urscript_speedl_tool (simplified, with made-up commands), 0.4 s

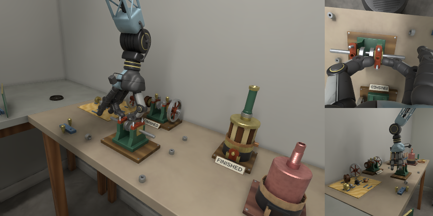R -111 292 619, -8 98 -19, -84 4 54, 16, tips 0 -23 157, 30 104 172, 0 17 160, -30 108 170. Base. Camera 1253, 3 36 93, 100 -9 0

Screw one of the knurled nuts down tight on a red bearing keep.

speedl(in_tool([0.019, -0.009, -0.056, 0.00, 0.00, 0.00]), a=5)
rq_move(219)
set_thumb([0.000, -0.005, 0.000])
set_index([0.000, 0.035, -0.023])
set_middle([0.000, 0.008, 0.000])
set_ring([0.000, 0.024, -0.018])
set_base([0.000, 0.000, 0.000])
